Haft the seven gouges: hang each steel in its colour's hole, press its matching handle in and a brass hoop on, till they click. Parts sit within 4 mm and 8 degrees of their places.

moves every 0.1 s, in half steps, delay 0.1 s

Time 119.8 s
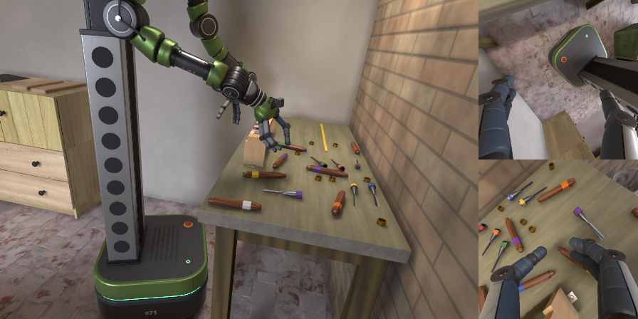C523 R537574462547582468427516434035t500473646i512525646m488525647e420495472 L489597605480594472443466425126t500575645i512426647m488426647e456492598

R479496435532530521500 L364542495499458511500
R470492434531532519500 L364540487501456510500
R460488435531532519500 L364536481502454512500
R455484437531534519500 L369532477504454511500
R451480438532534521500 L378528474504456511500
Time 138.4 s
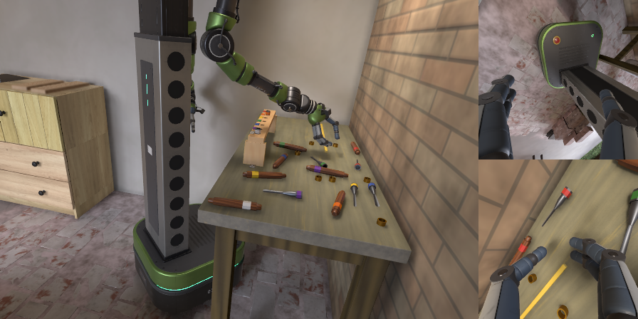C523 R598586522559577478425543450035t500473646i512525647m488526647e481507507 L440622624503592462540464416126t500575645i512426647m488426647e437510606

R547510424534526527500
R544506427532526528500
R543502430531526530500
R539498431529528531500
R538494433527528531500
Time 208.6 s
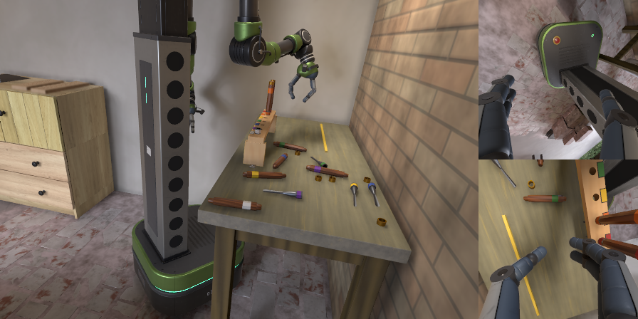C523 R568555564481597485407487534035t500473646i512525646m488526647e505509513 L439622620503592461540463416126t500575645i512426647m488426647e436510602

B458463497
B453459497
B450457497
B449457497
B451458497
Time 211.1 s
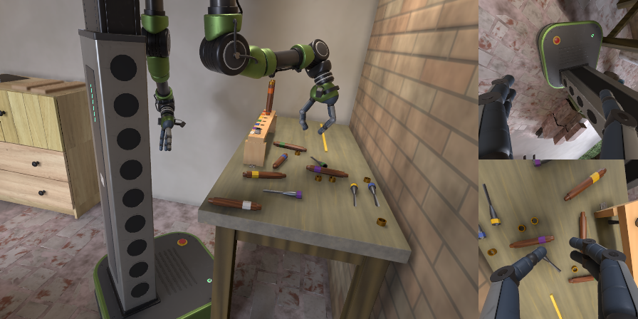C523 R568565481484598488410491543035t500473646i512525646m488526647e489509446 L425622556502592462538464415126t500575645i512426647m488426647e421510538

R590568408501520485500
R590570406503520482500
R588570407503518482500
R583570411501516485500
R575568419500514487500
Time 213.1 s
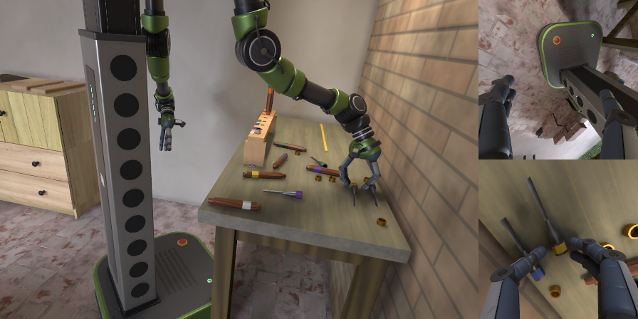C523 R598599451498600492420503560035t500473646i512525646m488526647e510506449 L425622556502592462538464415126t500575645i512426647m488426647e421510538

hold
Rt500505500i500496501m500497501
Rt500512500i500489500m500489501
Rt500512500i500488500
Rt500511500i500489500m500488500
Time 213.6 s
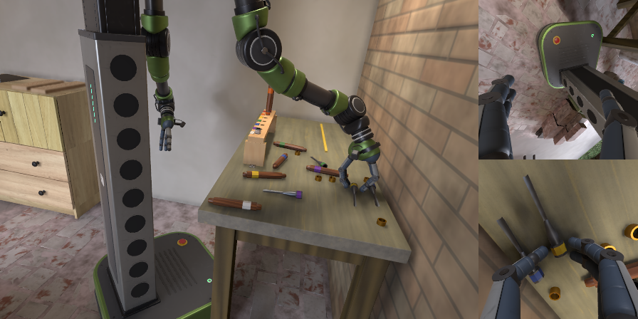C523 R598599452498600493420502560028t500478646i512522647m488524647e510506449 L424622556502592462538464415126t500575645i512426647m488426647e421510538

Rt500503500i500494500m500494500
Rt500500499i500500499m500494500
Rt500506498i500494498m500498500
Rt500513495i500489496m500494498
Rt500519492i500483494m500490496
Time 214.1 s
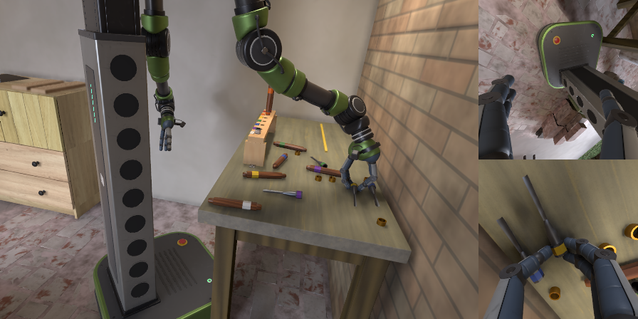C523 R598599452498600493420503560014t500484646i512517647m488513647e510506449 L425622556502592462538464415126t500575645i512426647m488426647e421510538

Rt500519491i500481492m500489495
Rt500517492i500480492
Rt500516493i500481493
Rm500495498
Rm500496498
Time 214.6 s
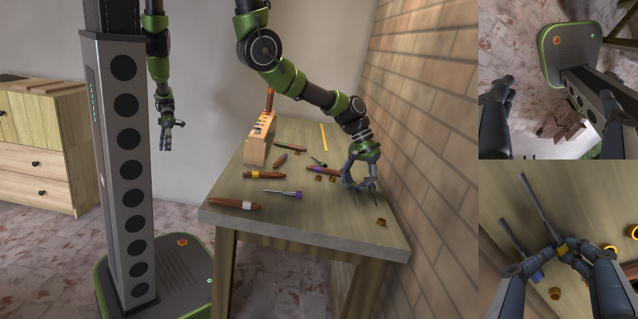C523 R598599451498600493420503560007t500488644i512518647m488507644e510506449 L425622556502592462538464415126t500575645i512426647m488426647e421510538

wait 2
R497486499
R498470501498500501500
R495452510491492499500t500513495i500479492m500498499
R490442522484484497500t500509497i500481493m500499500
R483444533475476495500t500510496i500480492
R479452540469470495500t500513494i500479491m500497499
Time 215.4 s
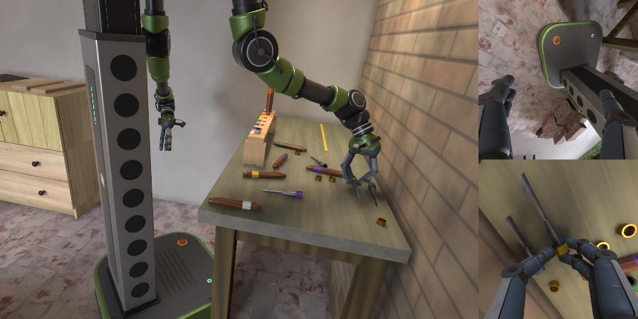C523 R598594453498599489418505557007t500488645i512518648m488507644e507507449 L425622555502592462538464415126t500575645i512426647m488426647e421510538

R476462543467466494500t500514494i500478491
R476466543464464493500t500515493m500496498
R478466543463464491500t500514494
R479464545465464488500
R479464545465464488500
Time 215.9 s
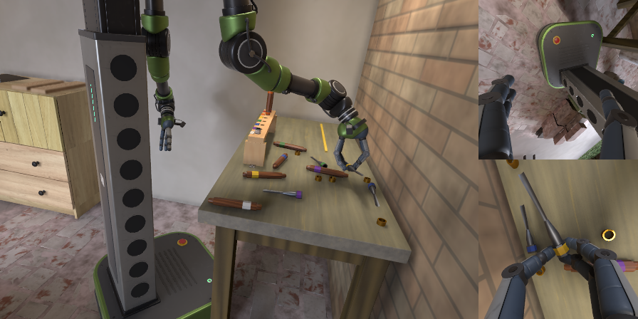C523 R594586460508594467408520535007t500488645i512518648m488507644e500508450 L425622556502592462538464415126t500575645i512426647m488426647e421510538

R479462545465464488500
R479460545465464488500
R479460545466464486500
R479458545466464486500
R476460543466464486500
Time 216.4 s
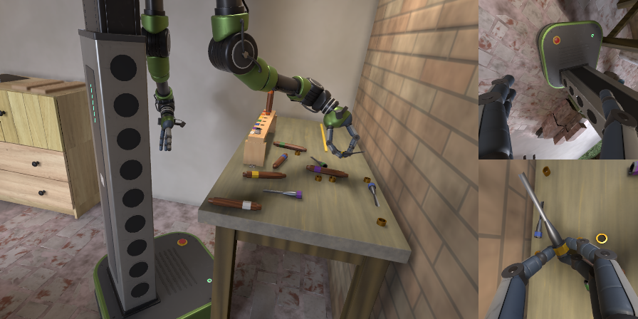C523 R591578469526582450406533505007t500488645i512518648m488507644e493509450 L425622556502592462538464415126t500575645i512426647m488426647e421510538

R476460543464466486500
R478460543464466486500
R478462543464466486500
R477462541464466486500t500511495i500479491m500499499
R475464541464466486500t500508497i500481492m500501500
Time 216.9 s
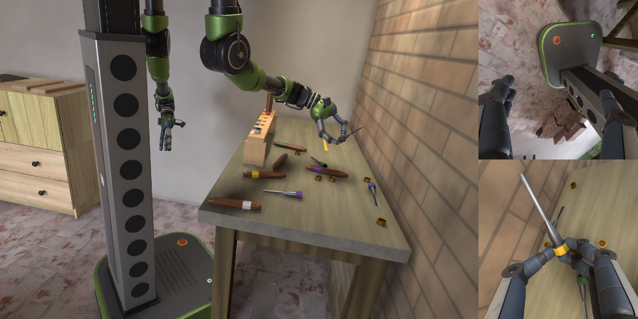C523 R587570478547565440412539473007t500488645i512518648m488507644e489509448 L425622556502592462538464415126t500575645i512426647m488426647e421510538

R475466541462466487500
R475468541462466487500t500509496
R477468541462468487500t500510496
R477468541462468487500
R477468541462468487500t500511496i500481492m500499500
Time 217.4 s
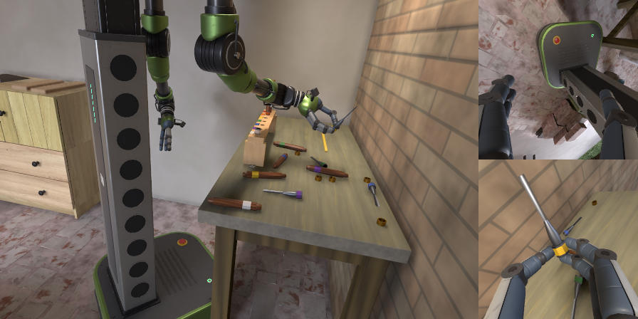C523 R582562486566544439425536444008t500487645i512517648m488508644e486510446 L425622556502592462538464415126t500575645i512426647m488426647e421510538

R477468539462466487500i500480492
R477468539464466484500m500498500
R477468539464466484500t500512495
R477468539464468484500i500480491
R475470540462468485500i500479491m500498499
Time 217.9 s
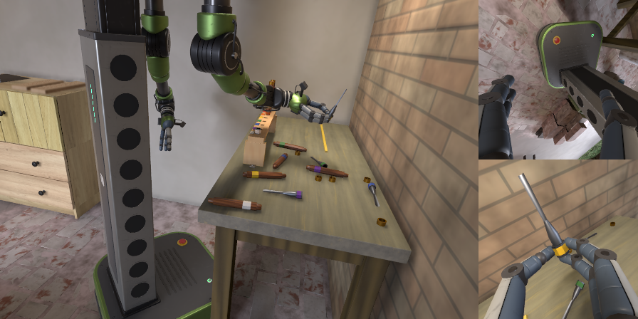C523 R579556495582522448443525421008t500487645i512517648m488507644e484510443 L425622556502592462538464415126t500575645i512426647m488426647e421510538

R475470540462468485500
R475470540462468485500t500513495
R474472538464468484500
R474472538463468482500
R474474538461470483500
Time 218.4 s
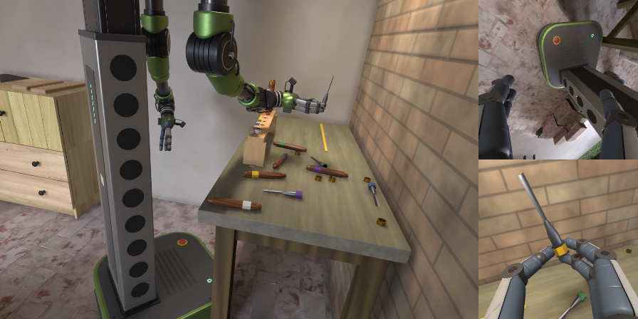C523 R574549503593501464464507407008t500487645i512517647m488507644e481510439 L425622556502592461538464415126t500575645i512426647m488426647e421510538

R475474540461470483500
R476472543461470483500
R477470547462470481500
R478470551462472481500
R479470553462472479500
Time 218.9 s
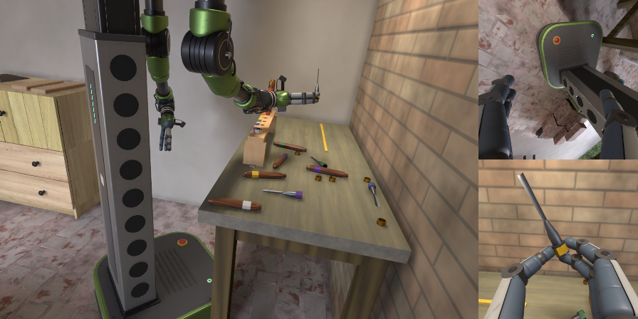C523 R569544512598483486484484403008t500487645i512517647m488507644e479509434 L425622556502592462538464415126t500575645i512426647m488426647e421510538

R481470552462474481500
R487478538472480486500
Ri500478490m500498499
Rt500514494
Rm500497499
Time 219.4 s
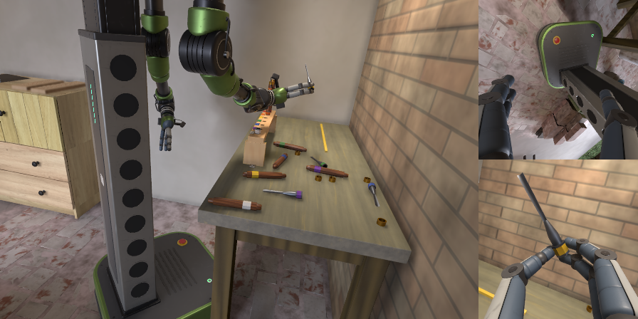C523 R566539522596471506495464407008t500487645i512517647m488507644e479509433 L425622556502592462538464415126t500575645i512426647m488426647e421510538

hold
hold
R495490516489492493500
R491480537476484485500
R487472552466478479500
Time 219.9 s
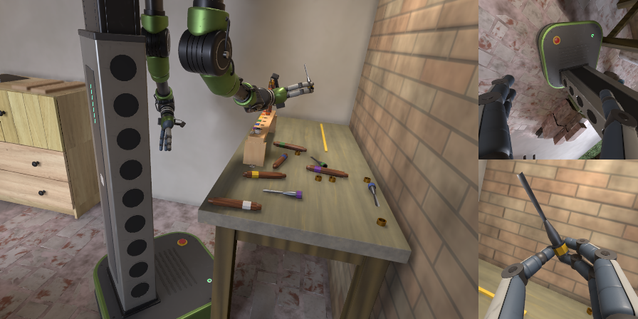C523 R566538523595470508497463407007t500487645i512517647m488507644e479509433 L425622556502592462538464415126t500575645i512426647m488426647e421510538

R487468559463476476500
R488466561463476476500
R490466560462476474500
R490468560462476474500
R487468559462476472500
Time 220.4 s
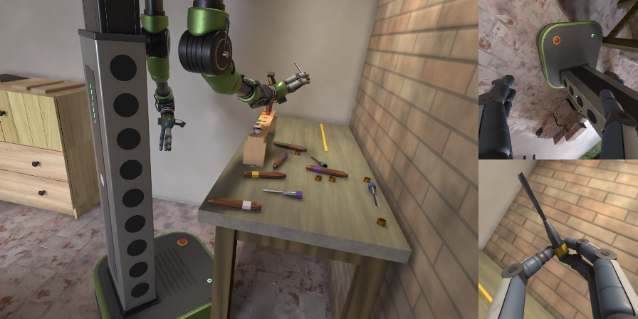C523 R564532535587461531503442419007t500487645i512517647m488507644e479509433 L425622556502592462538464415126t500575645i512426647m488426647e421510538

R483470558462474474500
R476474556462474474500
R468478552464472474500
R461482548465472476500
R453486544463472476500
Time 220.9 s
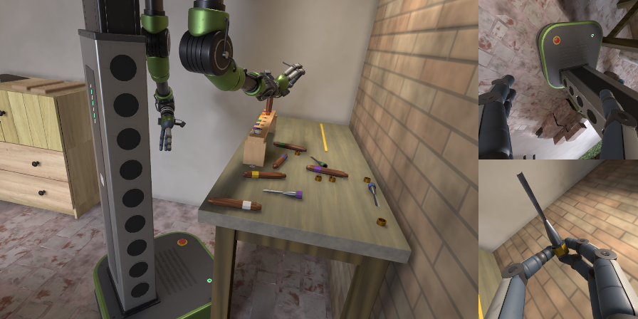C523 R560527547571457555503422437007t500487645i512517647m488507644e479509435 L425622556502592461538464415126t500575645i512426647m488426647e421510538

R450490539462472479500
R444494535462474479500
R440498528462474479500
R437504520460476479500
R436508510458478480500
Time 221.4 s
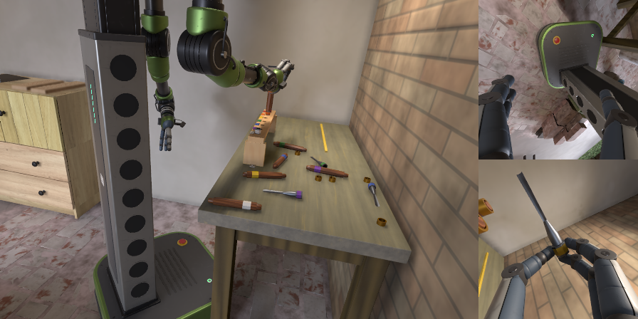C523 R549525556553465577499409459007t500487645i512517647m488507644e478509433 L425622556502592461538464415126t500575645i512426647m488426647e421510538

R437510499456482480500
R440510490456484480500
R447510477453490479500
R454508467453496479500
R464508459455502477500
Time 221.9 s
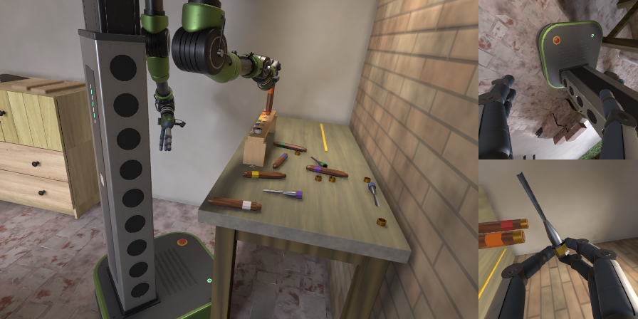C523 R538528557539482590491402484007t500487645i512517647m488507644e475508427 L425622556502592461538464415126t500575645i512426647m488426647e421510538

R477510455457508476500
R489512453459514475500
R500512454459518475500
R507516456460520475500
R513516462462522474500
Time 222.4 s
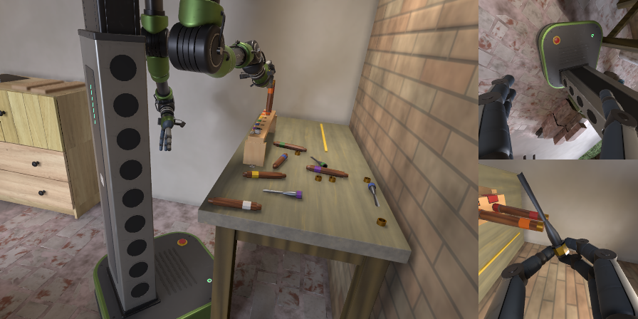C523 R532531549541504591475404515007t500487645i512517647m488507644e475507420 L424622556502592462538464415126t500575645i512426647m488426647e421510538

R515522468464524472500
R517524476464526472500
R516530484466526471500
R513536494466526471500
R508540506465524469500t500513495i500477490m500499500
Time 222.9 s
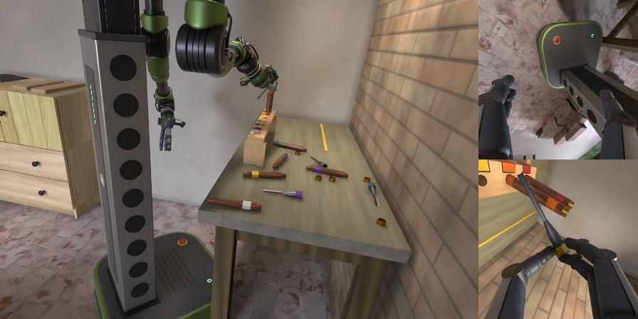C523 R536536542558519579463420547007t500487645i512517647m488507644e479507422 L424622556502592462538464415126t500575645i512426647m488426647e421510538

R500542515465522469500
R495538523466522467500
R488532527468520466500
R479522532471520463500
R474514531475518462500t500512495i500479490
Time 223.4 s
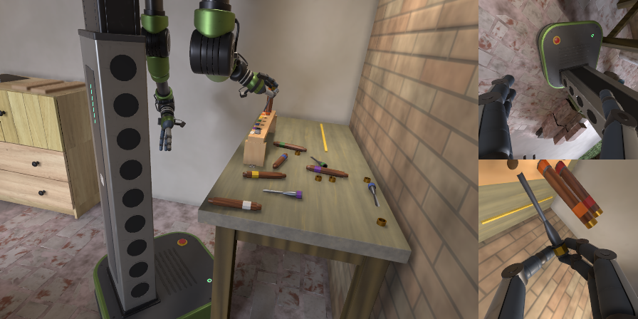C523 R537544544574521564456443569007t500487645i512517647m488506644e483510436 L425622556502592462538464415126t500575645i512426647m488426647e421510538

R473510527481514466500
R475508521487510473500
R483506512493506483500
hold
Rt500513495i500478490
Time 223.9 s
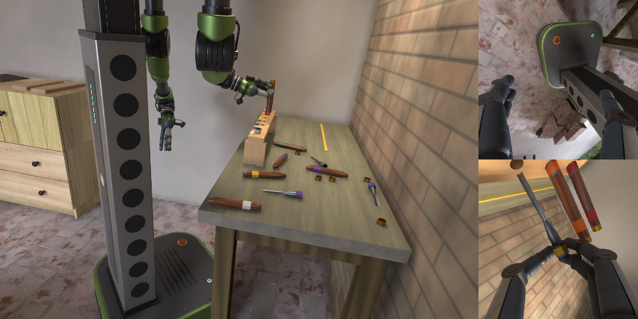C523 R533547549583512555453461579007t500487645i512517647m488506644e483509450 L424622556502592461538464415126t500575645i512426647m488426647e421510538

hold
hold
R502504499501500496500
R503510501502500493500
R503516503502500493500
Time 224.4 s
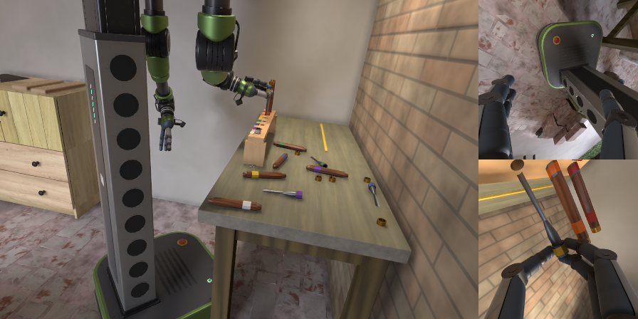C523 R532547550584510554453463580007t500487645i512517647m488506644e483509451 L424622556502592461538464415126t500575645i512426647m488426647e421510538

R503522501
R500526500
R499536498
R499552496
R499570496
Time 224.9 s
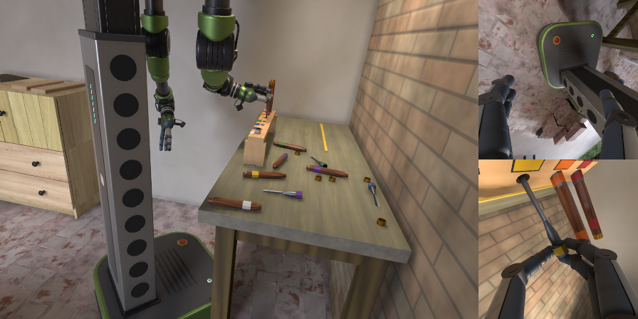C523 R533552550584507554452464580007t500487645i512517647m488506644e482509454 L424622556502592461538464415126t500575645i512426647m488426647e421510538

R499584498
R499586498
R499576496
R499556496t500510496i500484493m500500499
R499532496t500503499i500494498m500500499
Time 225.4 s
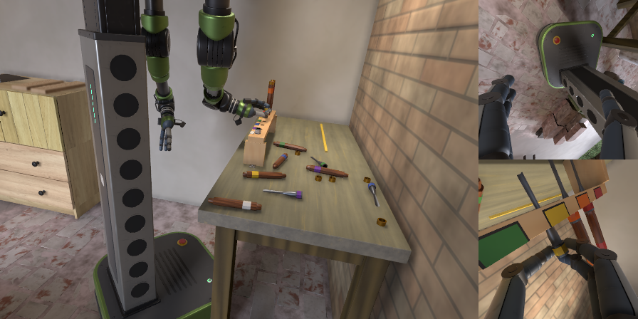C523 R533568550584507554452464580007t500487645i512517647m488506644e482507464 L424622556502592461538464415126t500575645i512426647m488426647e421510538

Rt500499500i500501500m500501500
Rt500498500i500502500m500502501
R499498498t500497500i500503500m500504501
Rt500496500i500503500m500505501
Rt500490499i500508499m500513501
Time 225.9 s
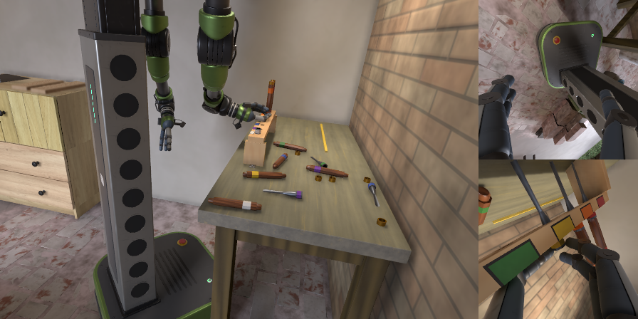C523 R532571550584507554452464580014t500484646i512520647m488509645e482506467 L424622556502592461538464415126t500575645i512426647m488426647e421510538

Rt500492500i500505500m500512502
Ri500502500m500510502
Rt500497500i500499500m500505501
R499492496m500503500
R499478496
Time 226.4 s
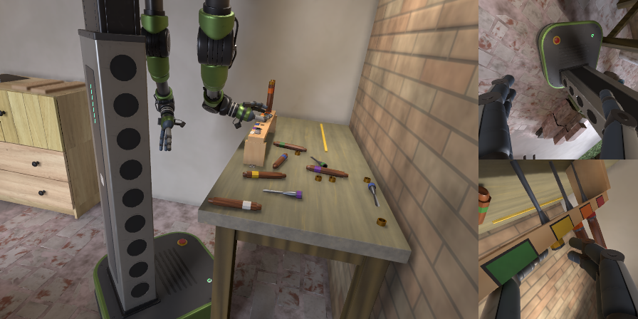C523 R532571550584508554452464580031t500475645i512524647m488522647e482506467 L424622556502592461538464415126t500575645i512426647m488426647e421510538

R507470489504504505500
R519468475509512514500t500501500
R530474461514520523500t500499500i500501500m500502500
R535484451518526530500
R536490449521528533500m500502500
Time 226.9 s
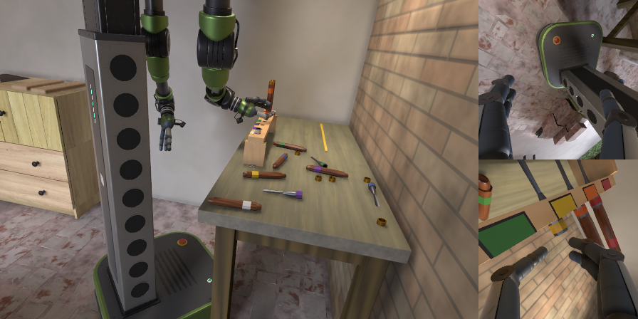C523 R535567548586511550458459581032t500475645i512524647m488524646e483508460 L424622556502592461538463415126t500575645i512426647m488426647e421510538

R534496447521528533500
R534496447519528534500
R534496447520528536500
R534498449520530536500
R536500449520530536500
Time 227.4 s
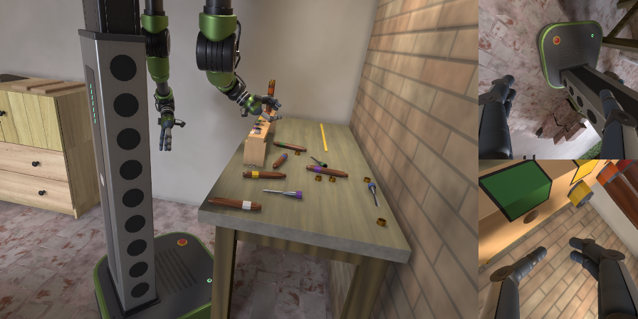C523 R543566536590528534489440579035t500473645i512525647m488525647e484509451 L424622556502592461538463415126t500575645i512426647m488426647e421510538

R536502449520530536500
R536504449518530536500
R536506449518530536500
R535510451516530537500
R534514449518530536500
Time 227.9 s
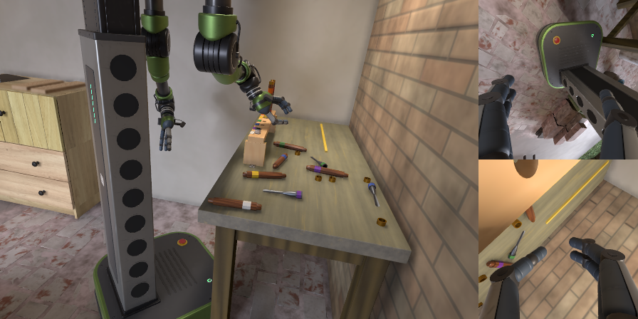C523 R550567526586547520521432570035t500473645i512525647m488525647e484510446 L425622556502592461538464415126t500575645i512426647m488426647e421510538

R534516449517530534500
R535516451517530534500
R535518451516530537500
R537518452516530537500
R537520452516530537500
